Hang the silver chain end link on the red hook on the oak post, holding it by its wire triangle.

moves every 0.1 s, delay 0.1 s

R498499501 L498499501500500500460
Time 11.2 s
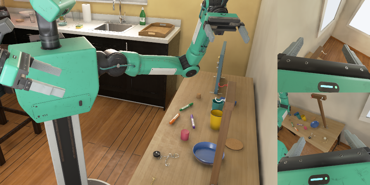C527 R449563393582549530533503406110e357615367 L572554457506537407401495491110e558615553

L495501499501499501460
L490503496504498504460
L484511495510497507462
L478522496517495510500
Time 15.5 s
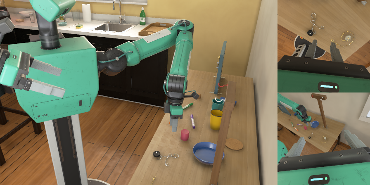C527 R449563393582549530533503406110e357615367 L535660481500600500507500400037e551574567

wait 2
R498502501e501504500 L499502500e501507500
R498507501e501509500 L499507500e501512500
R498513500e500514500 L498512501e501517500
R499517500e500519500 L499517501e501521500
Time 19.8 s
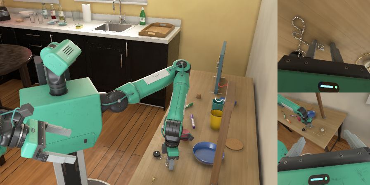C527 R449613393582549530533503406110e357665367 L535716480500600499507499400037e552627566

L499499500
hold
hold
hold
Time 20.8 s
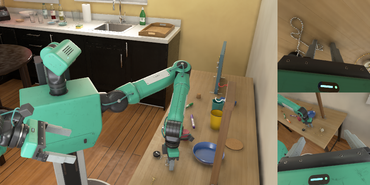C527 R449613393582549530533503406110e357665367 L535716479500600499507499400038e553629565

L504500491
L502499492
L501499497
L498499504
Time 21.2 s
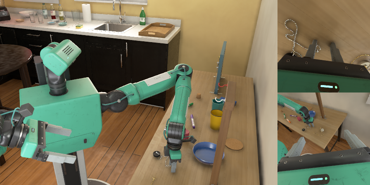C527 R449614393582549530533503406110e357665367 L537716476500600499508499400038e554633563

L496499509500500500500
L493499509501500500500
L492499507
L491500504
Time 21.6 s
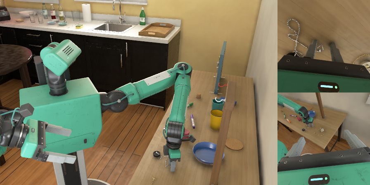C527 R449613393582549530533503406110e357665367 L536716478500600499508499400037e553630564

L492500502
L493500501
L495500501
hold
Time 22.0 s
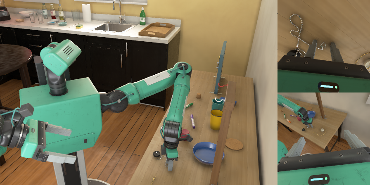C527 R449614393582549530533503406110e357665367 L533716479500600500507500400037e553630564

hold
hold
L498500500500500500497
hold
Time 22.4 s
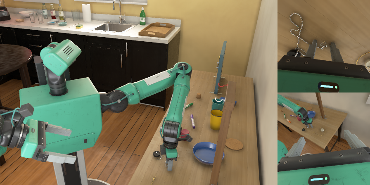C527 R449614393582549530533503406110e357665367 L533716479500600500507500400037e553630564

L498500500500500501497
hold
L498500501500500500497
hold
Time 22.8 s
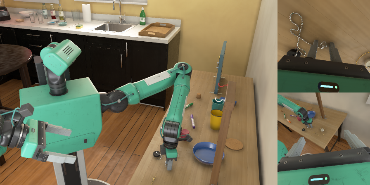C527 R449614393582549530533503406110e357665367 L533716479500600500507500400028e553630564

L499500501500500500497
hold
L499500500500500500497
hold
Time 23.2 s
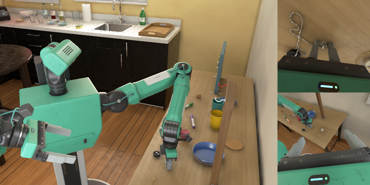C527 R448614393582549530533503406110e357665367 L533716479500600500507500400022e553630564

L499500500500500500497
hold
L499500501500500500497
hold
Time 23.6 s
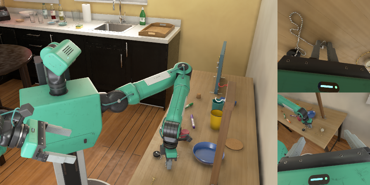C527 R449614393582549530533503406110e357665367 L533716479500600500507500400017e553630564

L499500501500500500497
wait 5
L498493500
L498485500500501500500
L498473500500502500500
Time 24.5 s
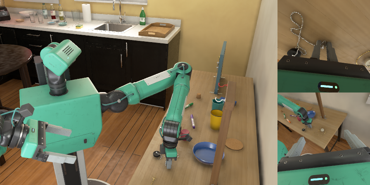C527 R449614393582549530533503406110e357665367 L532715479500600500507500400017e553630564

L499463501500503500500
L500451500499503500500
L499442501499504500500
L498436504498504499500
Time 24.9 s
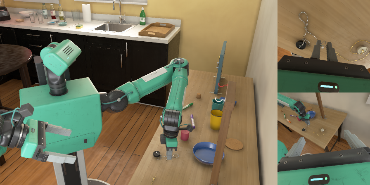C527 R449614393582549530533503406110e357665367 L532694479500600499502499400017e549624570

L496434508497504497500e484489520
L493434514494504495500
L490433519492504494500
L488433524491504493500
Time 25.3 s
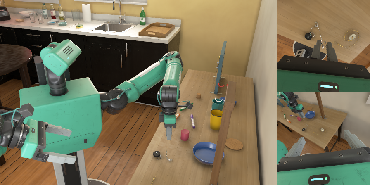C527 R449614393582549530533503406110e357665367 L530671483505600493497493400017e541619577

L487433525490504492500e464500535
L488434525490504491500e470507530
L489434523490504491500
L491433519490504492500
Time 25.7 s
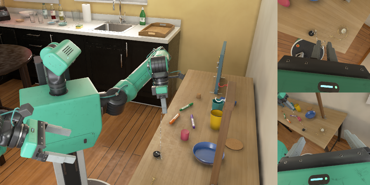C527 R448613393582549530533503406110e357666367 L525643493517596478490479403017e526618592

L495433513490504492500
L503433504492504493500
L511435496494503494500
L520441487497503495500
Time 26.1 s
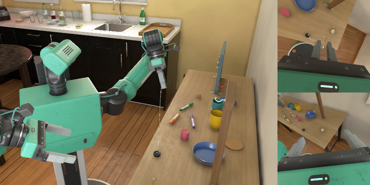C527 R449613393582549530533503406110e357666367 L525615497525590465481469407017e520616596

L527449482499503496500
L533462478500503497500
L536473476501503497500
L536485476503503495500
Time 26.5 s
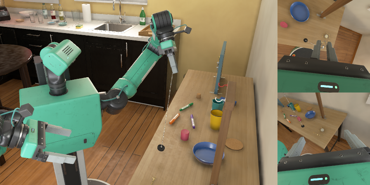C527 R449614393582549530533503406110e357666367 L536596490528589463475469408017e521602588

L536493476504502494500
L535498476505502492500
L535499476505501492500
L535499477506501491500
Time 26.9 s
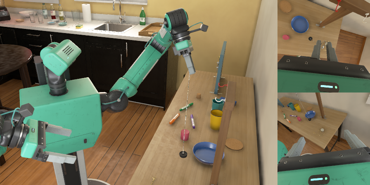C527 R449614393582549530533503406110e357665367 L552594480534588468470478407017e524593578

L535499477506501491500
L531499479506501491500
L526499483506501492500
L519498488505501493500
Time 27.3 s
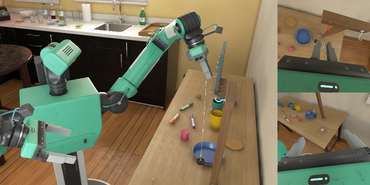C527 R449614393582549530533503406110e357665367 L567594469545586477466492406017e526583566

L513498492504500494500
L506499495503500495500
L501499498502500496500
L499499500
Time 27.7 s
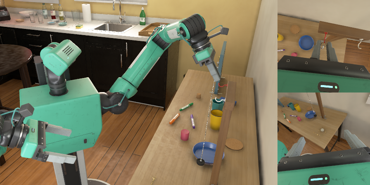C527 R449614393582549530533503406110e357665367 L571594467550584481465499406017e526581563

hold
hold
hold
hold
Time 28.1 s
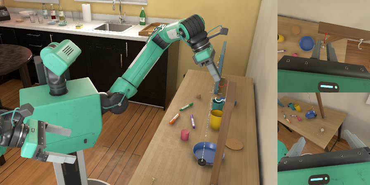C527 R449614393582549530533503406110e357665367 L571594467551584481465500406017e525580563

hold
hold
hold
hold
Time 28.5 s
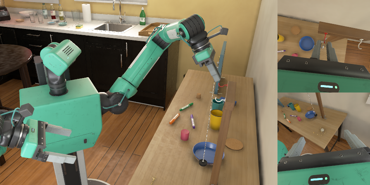C527 R449614393582549530533503406110e357665367 L571594467551584481465500406017e525580563

hold
hold
hold
hold
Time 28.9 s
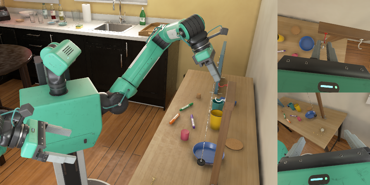C527 R449614393582549530533503406110e357665367 L571594467551584481465500406017e525580563

hold
L500501499499500499500
L500503498499500498500
L500504499
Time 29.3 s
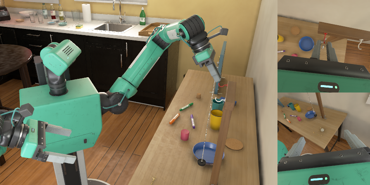C527 R449614393582549530533503406110e357665367 L571594466551583480465499406017e525581563

L499504500500500498500
L499506500498500493500
L498508500495500488500
L498507501493500484500
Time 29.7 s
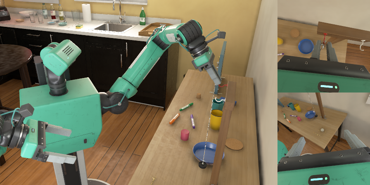C527 R449614393582549530533503406110e357665367 L572597466557579479465500406017e526582564

L499504501493500483500
L500503500494500483500
L500502499494500484500
L500501499496501489500
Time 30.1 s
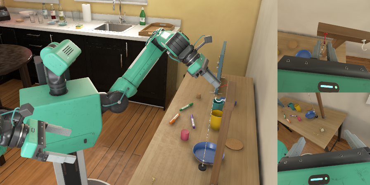C527 R449614393582549530533503406110e357665367 L572600466576558472465500406017e524587572

L499499501
hold
hold
hold
